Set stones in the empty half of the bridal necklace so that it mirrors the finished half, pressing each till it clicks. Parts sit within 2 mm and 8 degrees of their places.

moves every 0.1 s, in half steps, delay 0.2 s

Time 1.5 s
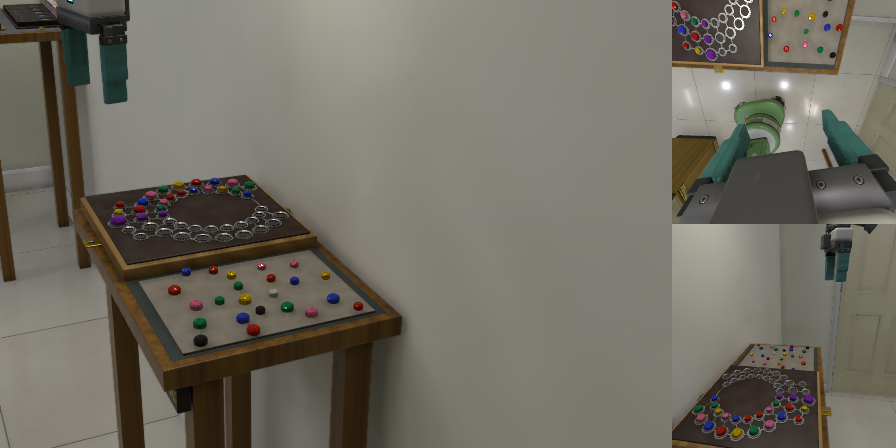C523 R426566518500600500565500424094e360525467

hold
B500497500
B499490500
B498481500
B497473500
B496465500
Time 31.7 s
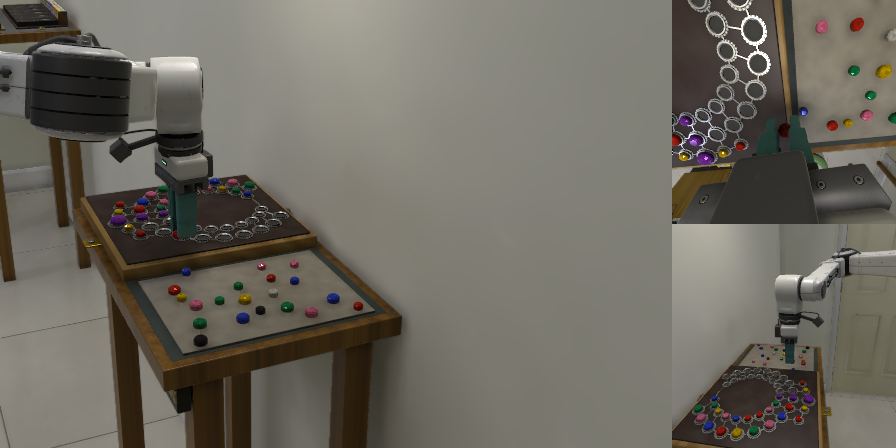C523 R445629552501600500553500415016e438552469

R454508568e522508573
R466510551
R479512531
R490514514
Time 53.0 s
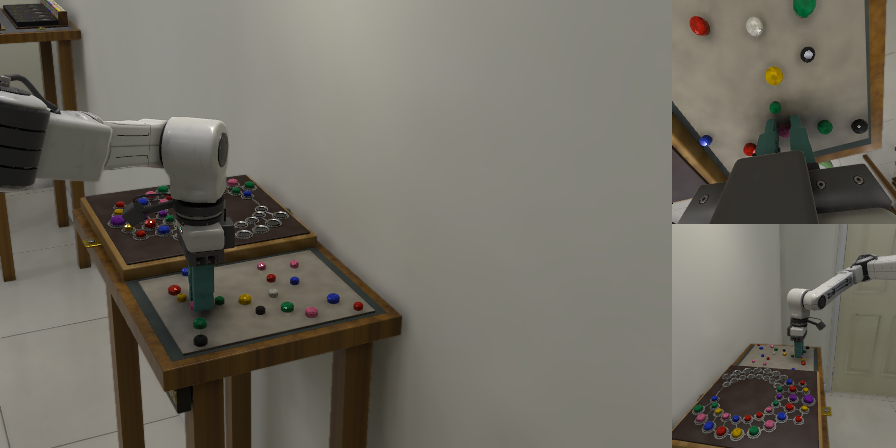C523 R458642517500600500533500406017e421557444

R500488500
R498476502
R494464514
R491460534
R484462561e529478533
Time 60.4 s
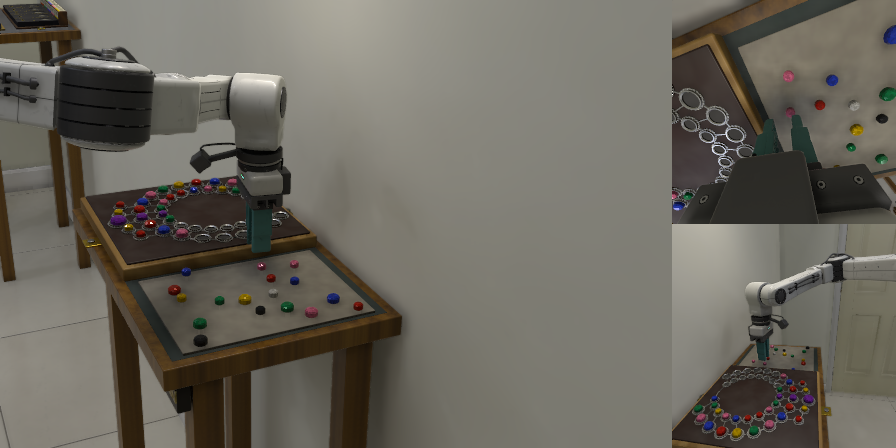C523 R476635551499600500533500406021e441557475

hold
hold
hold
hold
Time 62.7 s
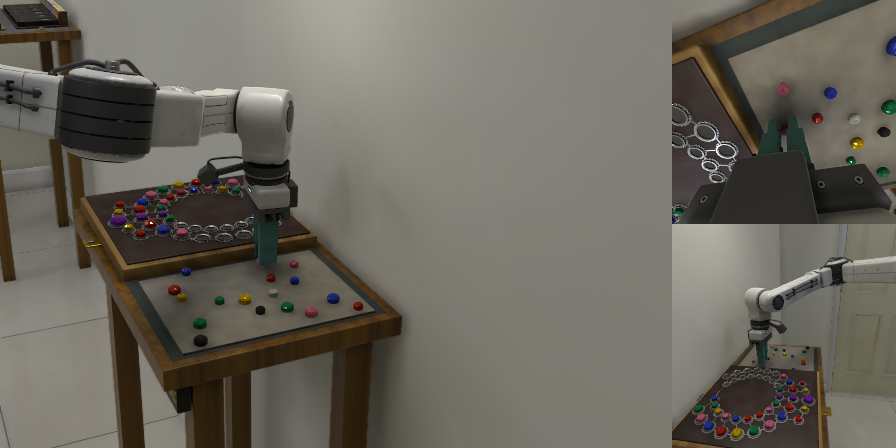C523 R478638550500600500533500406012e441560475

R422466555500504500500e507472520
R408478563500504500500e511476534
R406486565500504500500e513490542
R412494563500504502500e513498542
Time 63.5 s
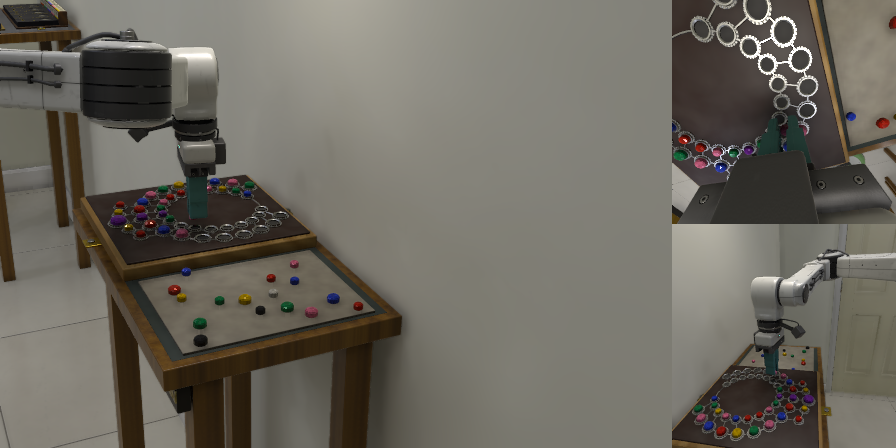C523 R447630572500600500528500404012e444554486

R492512506
hold
R500502500
hold
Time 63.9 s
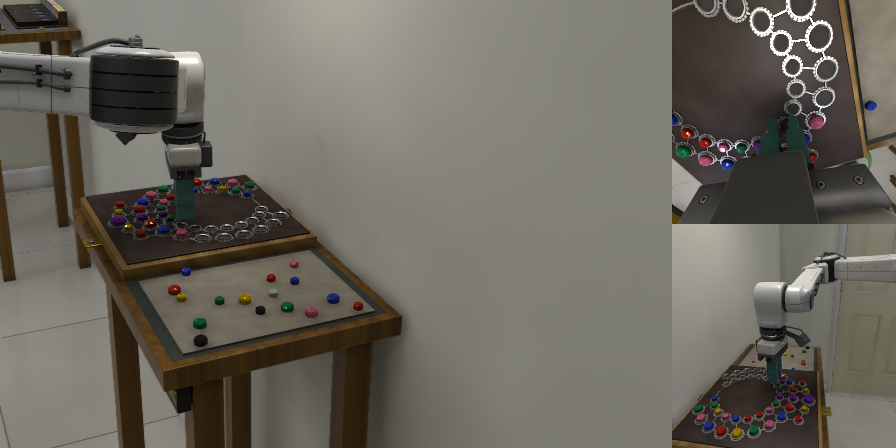C523 R443633574500600500527500404012e445557490

hold
R500506500
R500512500
R500518500
R500520500
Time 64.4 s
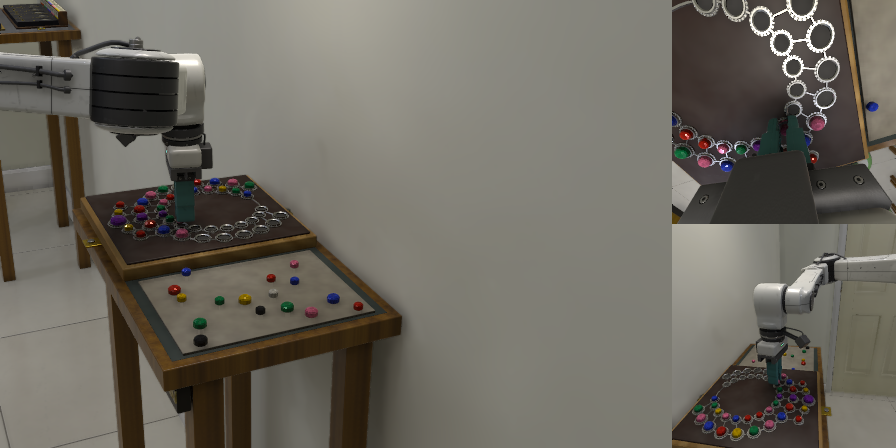C523 R443634574500600500527500404012e445557490

R500524500
R500530500
R500518498
R500504498e500498500
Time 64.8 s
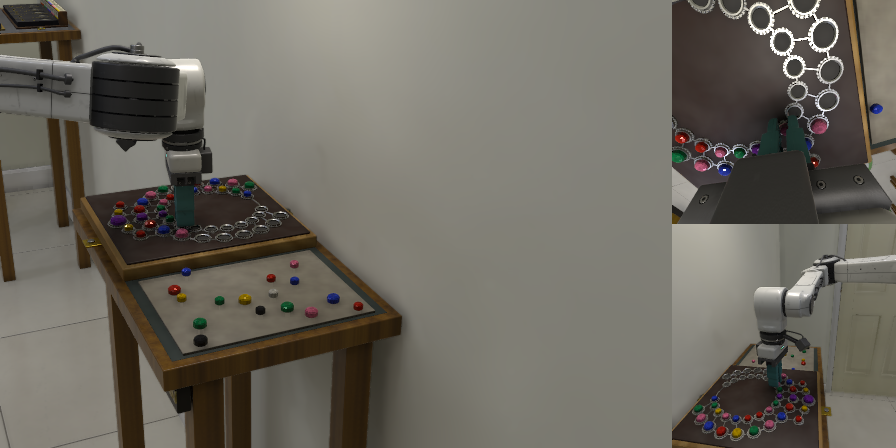C523 R443635575500600500527500404012e445559491

R500500498e500494500
R500498500e500492500
Re502496500
hold
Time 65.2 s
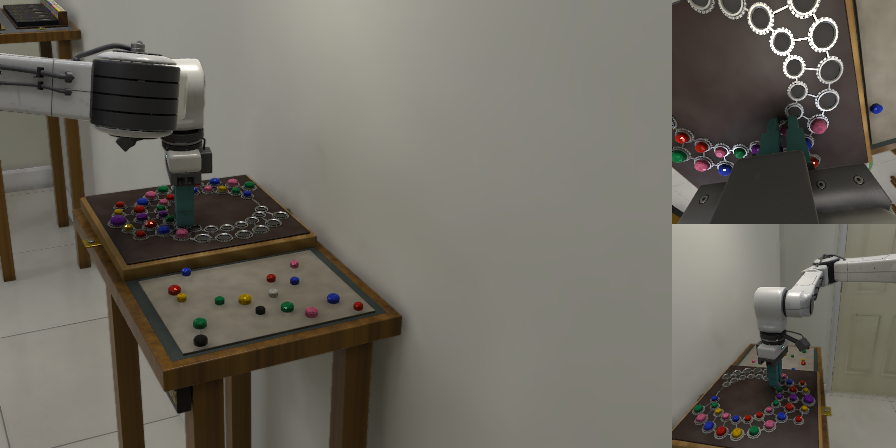C523 R443635575500600500527500404012e445559490

hold
hold
R500498500500500500510
R500498500500500500504
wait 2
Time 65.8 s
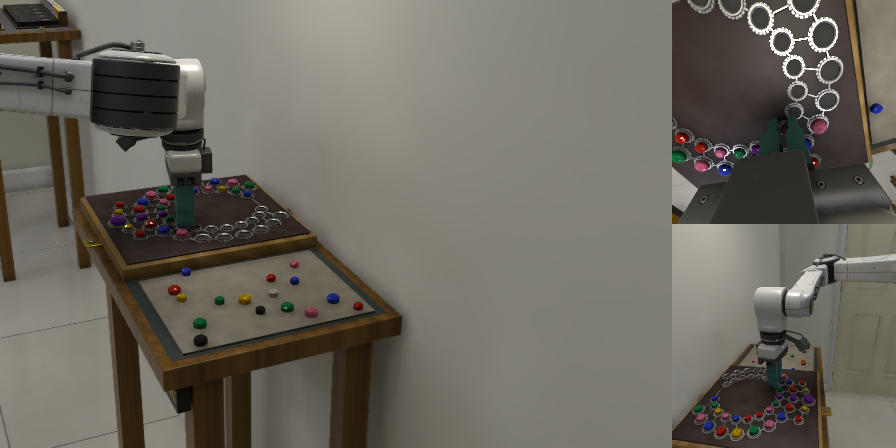C523 R443635575500600500527500404012e445558491

hold
hold
R500498500
R500488500
R498480500
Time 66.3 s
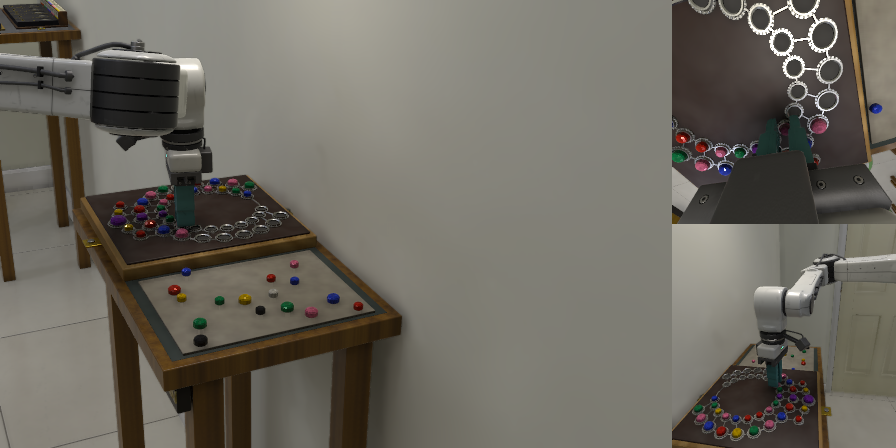C523 R443635575500600500527500404016e445558491

R484480511
R471488521500500500484
R473498521
R482506513
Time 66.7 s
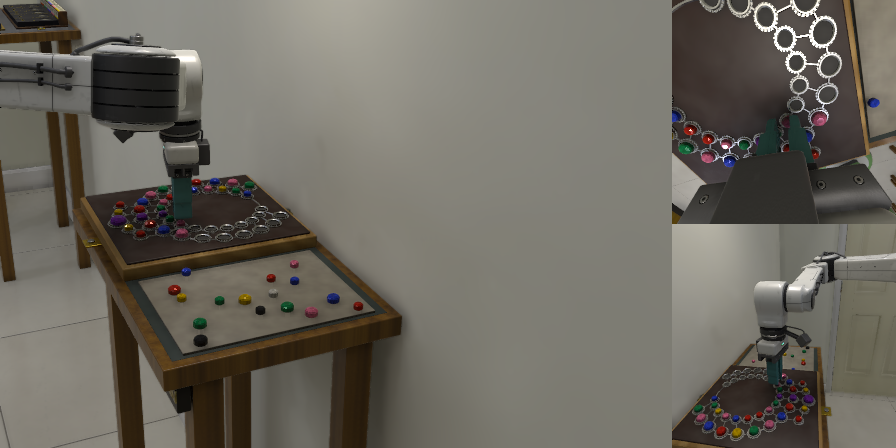C523 R441632576500600500527500404016e445556491

R492510504
R498512502
R500516500
R500520500
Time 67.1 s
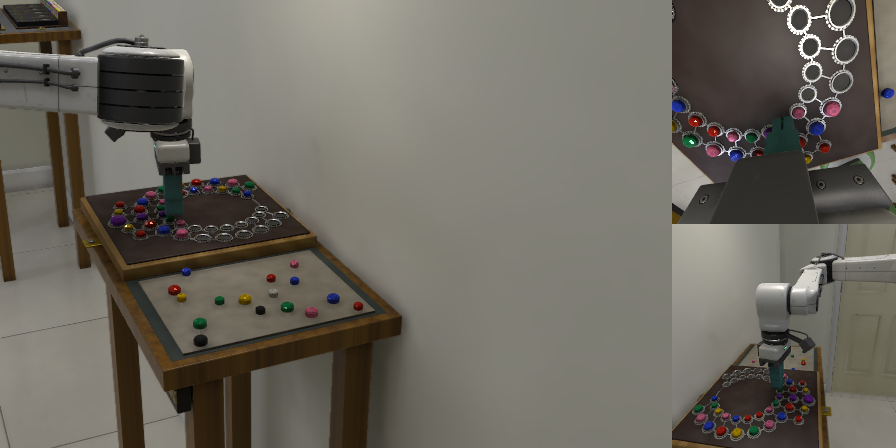C523 R437633578500600500527500404000e446558494

R500524498
R500528498
R500518498
R500506498e500494498
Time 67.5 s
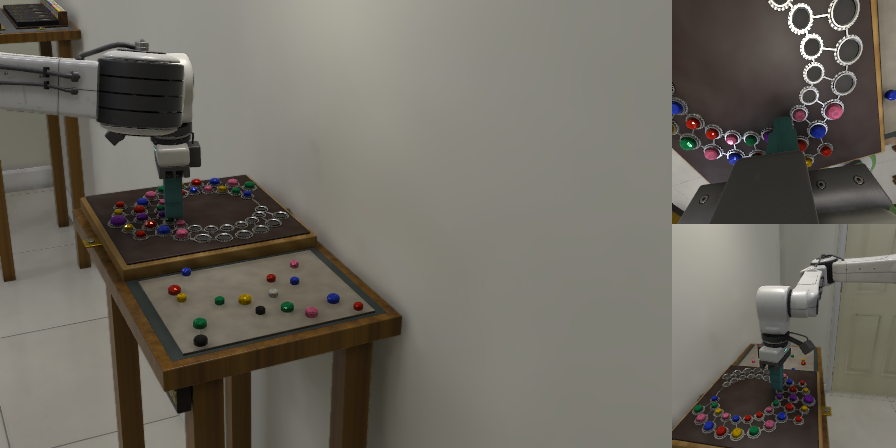C523 R438634578500600500527500404000e446559494

R500504498
R500502500
hold
hold
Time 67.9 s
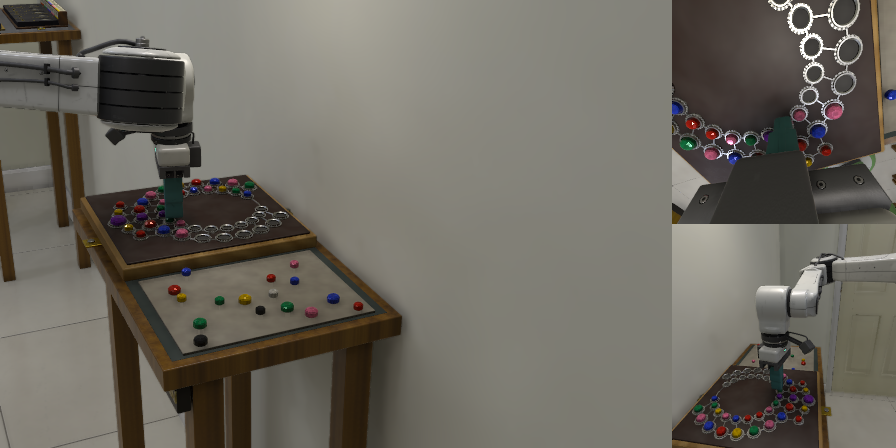C523 R438634578500600500527500404000e446558495

R500492500
R502482498
R506474486
R513476474
R523484457
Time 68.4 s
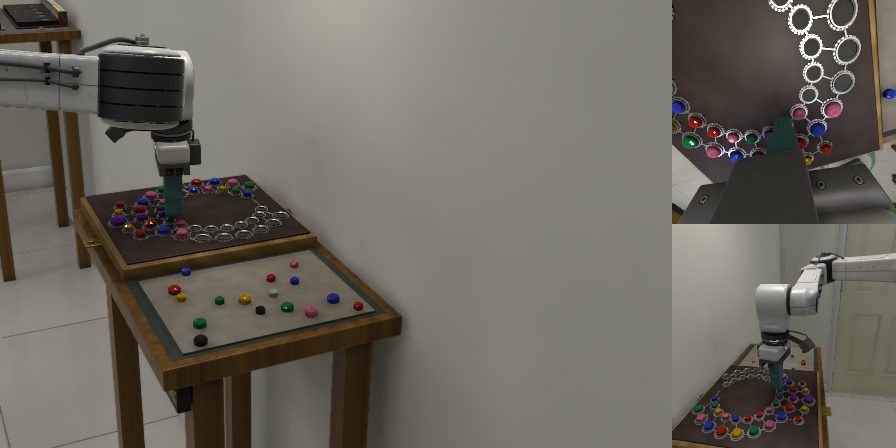C523 R438632578500600500527500404000e446556493

R528494445
R526504445
R521510457e489500460
R513514476e493502476
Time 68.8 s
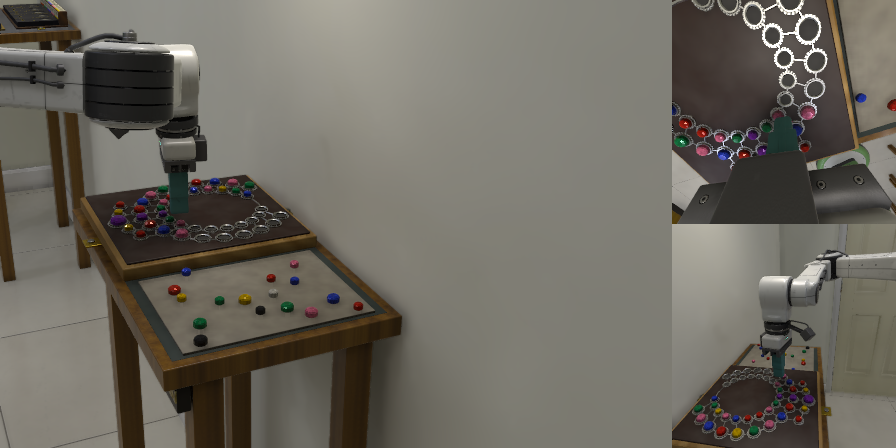C523 R442629570500600500527500404000e444555486

R508514488e498502490
R502514496
R500512500
R498518500
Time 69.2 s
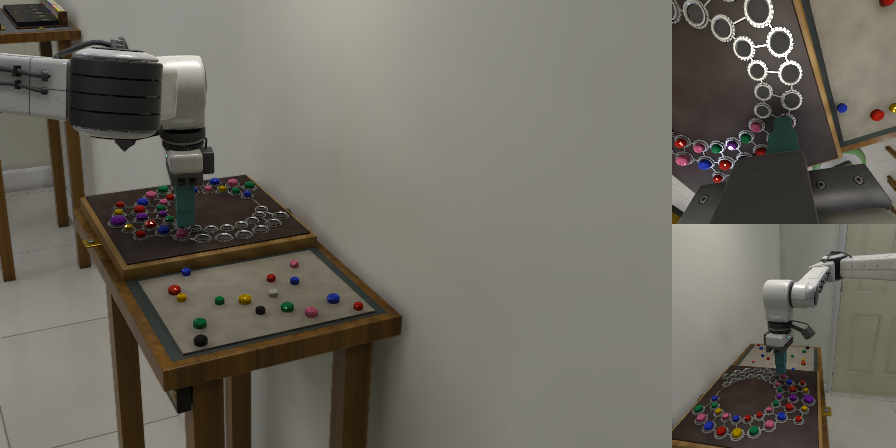C523 R445632564500600500527500404000e442556480

R500518500
R500524500
R500528500
R500518500
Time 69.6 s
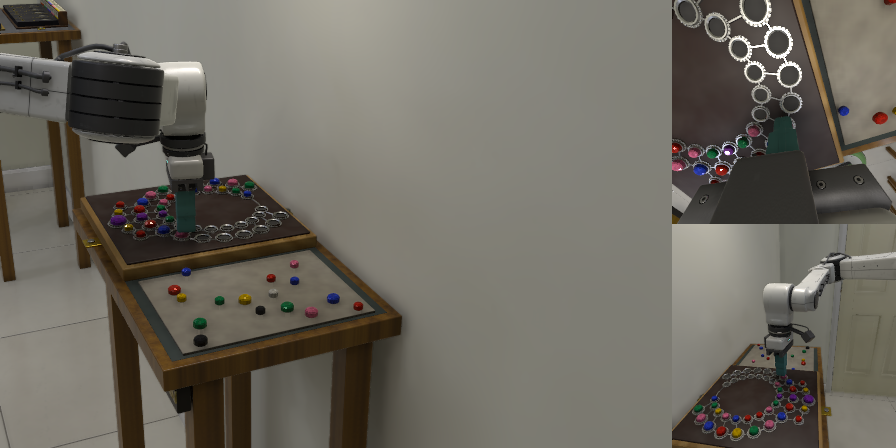C523 R445634564500600500527500404000e442557480

R500506500
R500504500
R500502500
hold
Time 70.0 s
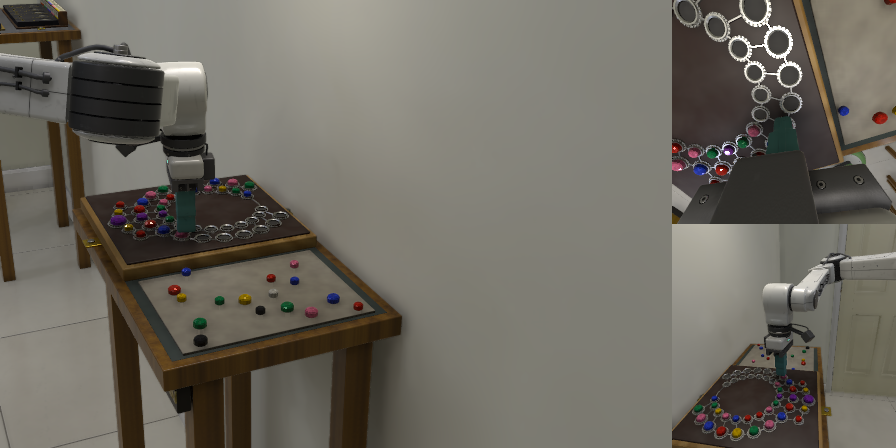C523 R445634564499600499527500404000e442557480

hold
R500492500
R502482496
R507476478
R513480456500498500525
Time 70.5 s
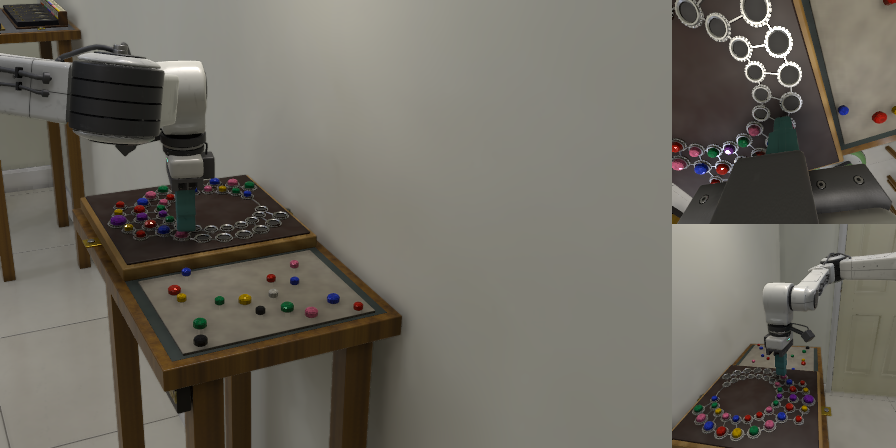C523 R445633564500600500527500404000e442557480

R518486429
R523492411500496500500e463482421
R527496401e455480413
R527500399500498500500
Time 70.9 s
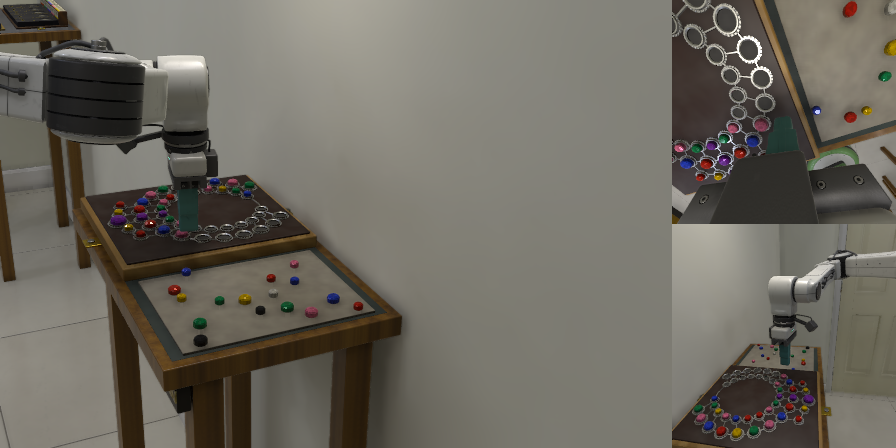C523 R448629553500600500528500404000e439554471

R525504399500498500500
R527506399500496500500
R527510399
R527514401500498500500e448492444
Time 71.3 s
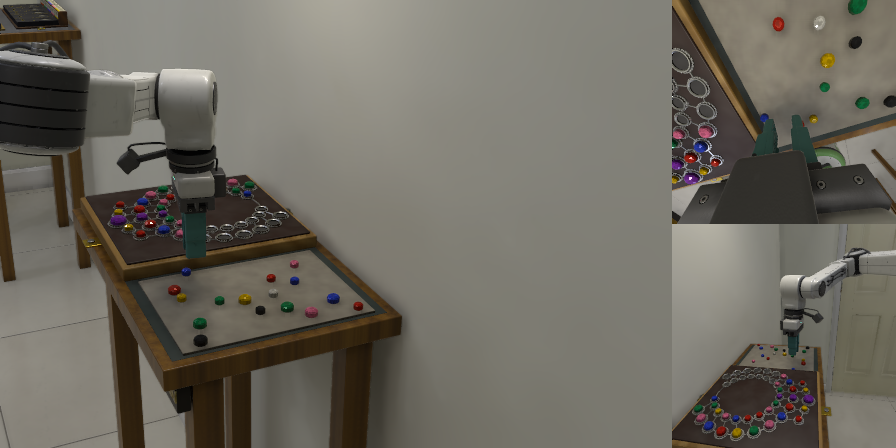C523 R454630532500600500530500405025e429551454

R523520407500496500500e450496450
R521524417
R516528439498498500500
R511528462498498500500
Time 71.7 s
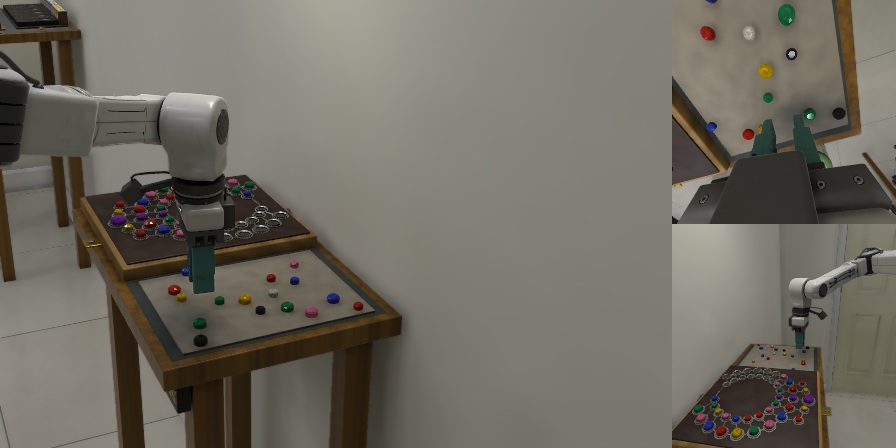C523 R459633512500600501532501405025e418551441

R503524482
R500516494
R500506500
hold
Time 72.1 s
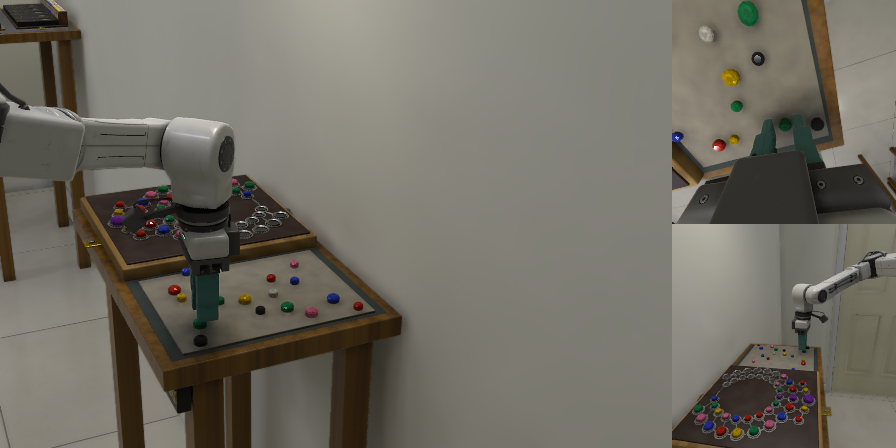C523 R461639504500600500533500406025e414554438

hold
R500506500
R500512500
R500514502
R500508502
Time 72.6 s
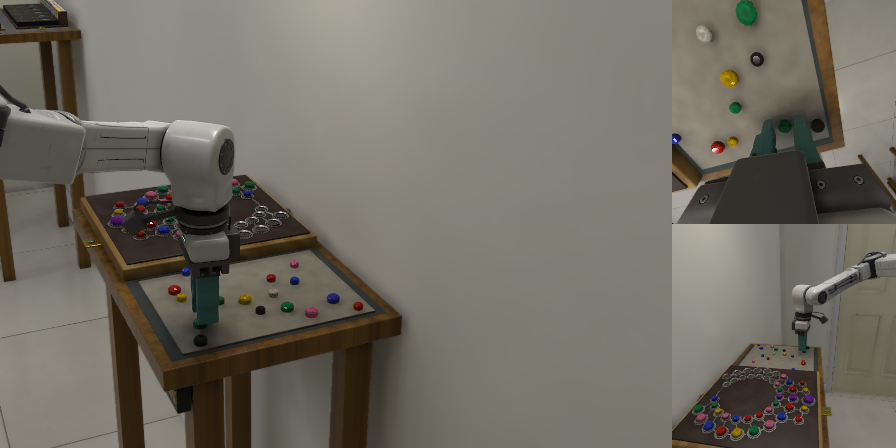C523 R461639504500600500533500406025e414555438

hold
hold
R500500500500500500475
hold
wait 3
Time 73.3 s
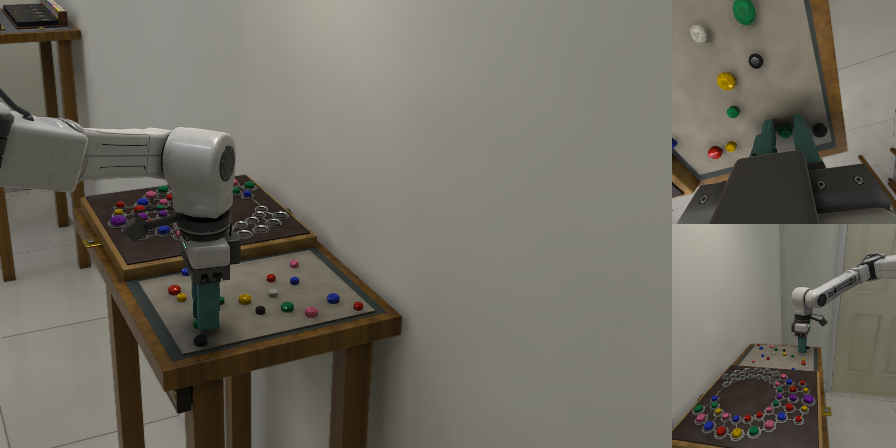C523 R461641505500600500533500406025e414556438

hold
hold
hold
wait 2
R498494500
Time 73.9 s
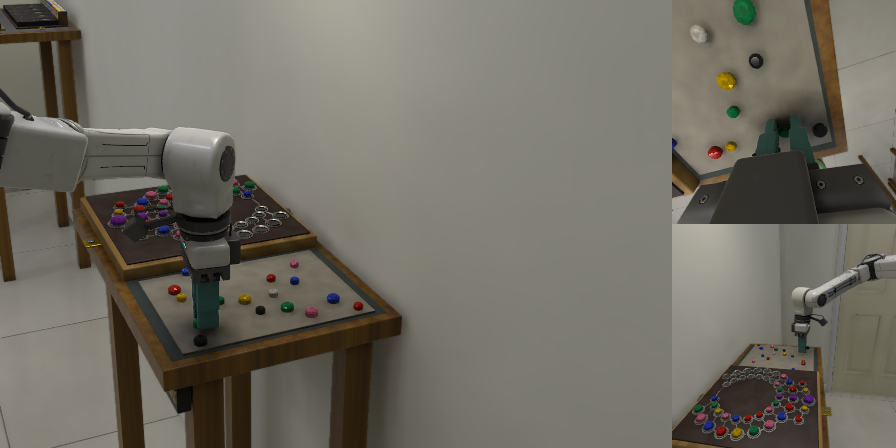C523 R461641505500600500533500406017e414556438

R498482500
R498470508
R499464524
R496462548e527476525
R490468574e539480537
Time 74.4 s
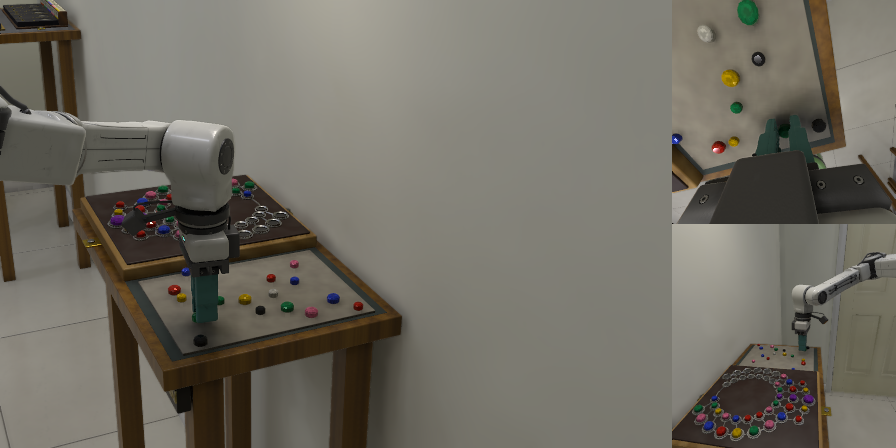C523 R461638505500600500533500406017e414555438

R487474590e550492550
R487482596e554498558
R487484598e554500564
R487492600502500500500e552504568
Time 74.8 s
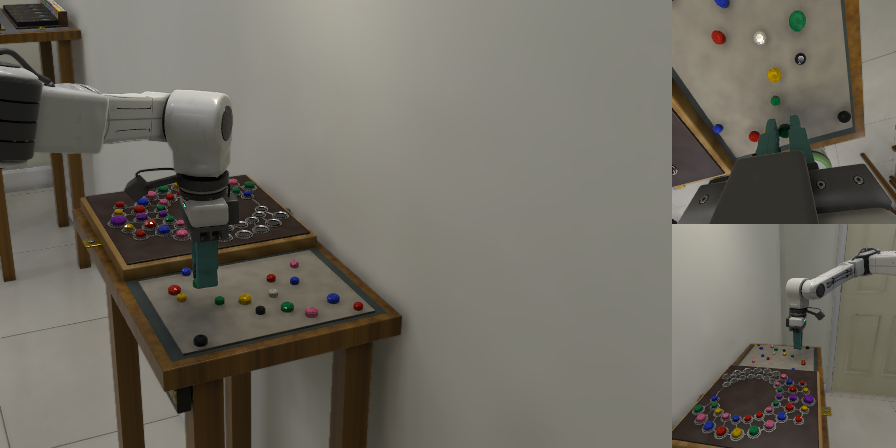C523 R459632519500600499533500406017e422551445

R487494600
R487496598
R487500594
R489504588
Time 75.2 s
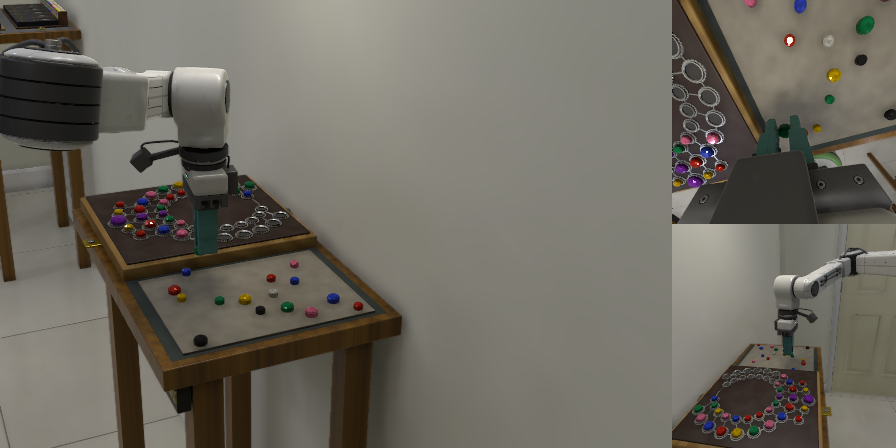C523 R457629540500600500533500406017e433552460

R491508576e530508571
R492512556
R495512534
R498512514500500500500
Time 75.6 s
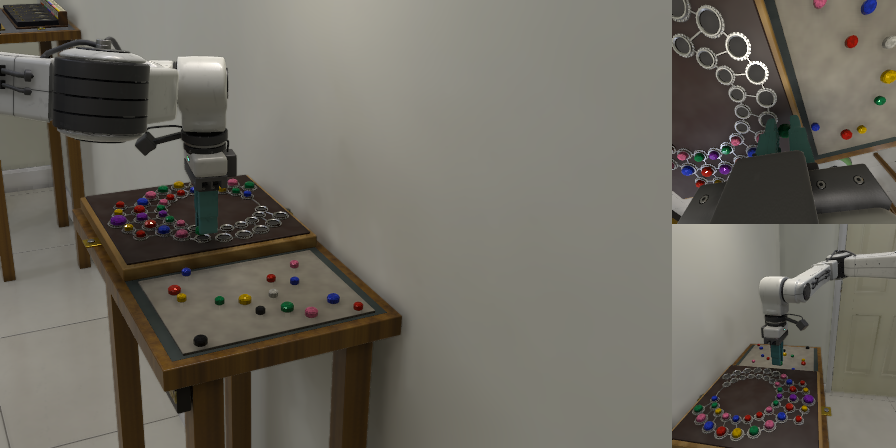C523 R454630559500600500533500406017e441554475

R500508504
hold
hold
R500500498
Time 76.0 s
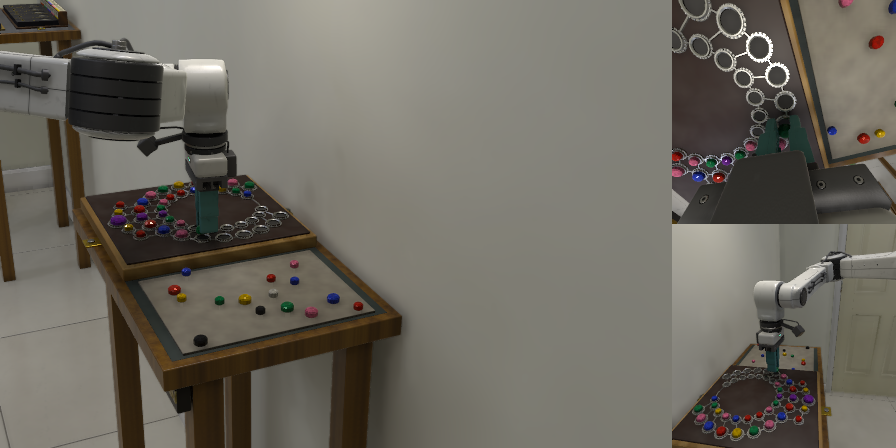C523 R454633563500600500533500406017e442556480

hold
hold
hold
R500504500
R500510500
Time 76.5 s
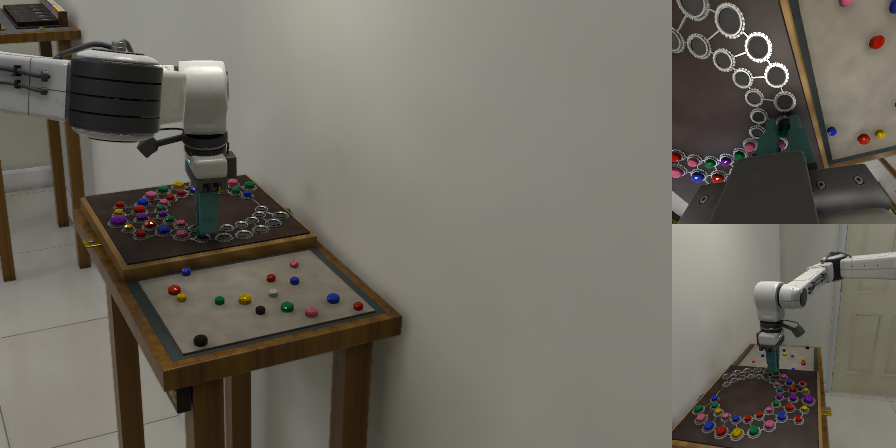C523 R454633563500600500533500406017e442556480

R500516500
R500520500
R500524500
R498528500
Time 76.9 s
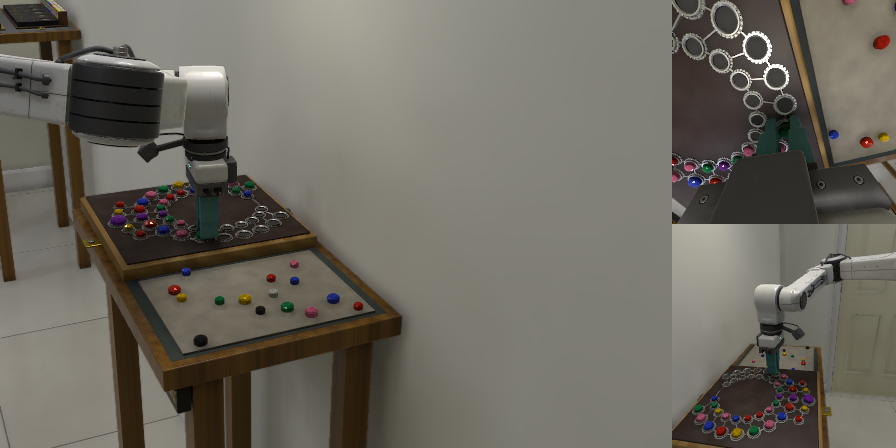C523 R454635563500600500533500406017e442557480

R498516500
R498502500
R498498500
R500496500
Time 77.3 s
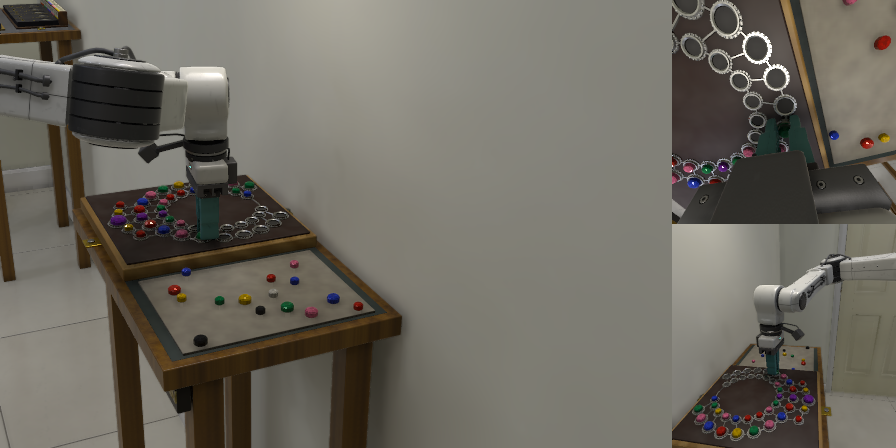C523 R454635563500600500533500406017e442558480

hold
hold
R500494500500500500510
R500494500500500500505
hold
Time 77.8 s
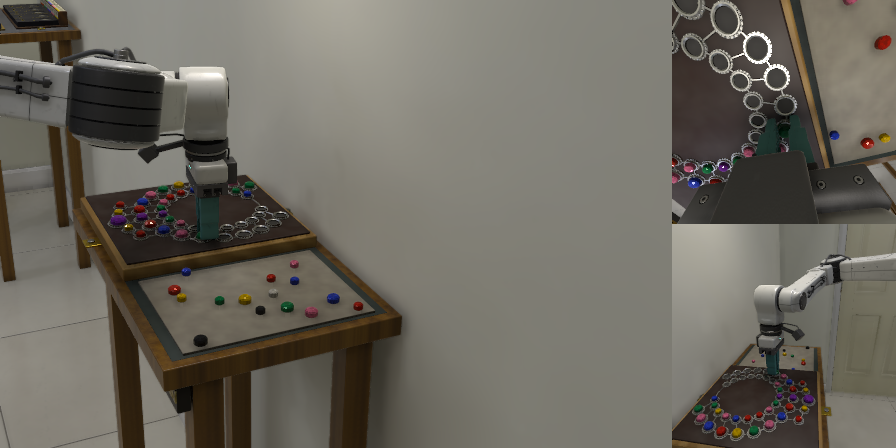C523 R454635563500600500533500406017e442558480

hold
hold
hold
hold
